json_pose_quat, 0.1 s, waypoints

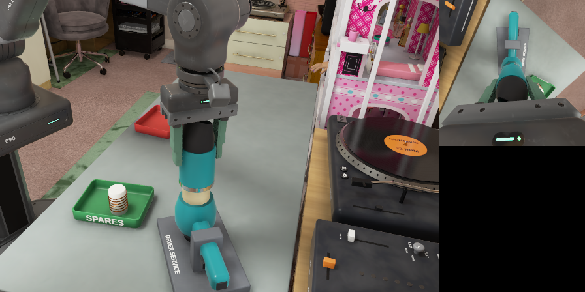R 775 -66 1003, 0 0 -100, -52 -86 0, 59. Camera 1101 -506 1356, -46 72 -52, 82 57 5
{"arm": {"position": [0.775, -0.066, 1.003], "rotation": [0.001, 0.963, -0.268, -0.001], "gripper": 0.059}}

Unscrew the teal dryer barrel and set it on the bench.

{"arm": {"position": [0.771, -0.069, 1.045], "rotation": [0.001, 0.962, -0.274, -0.001], "gripper": 0.053}}
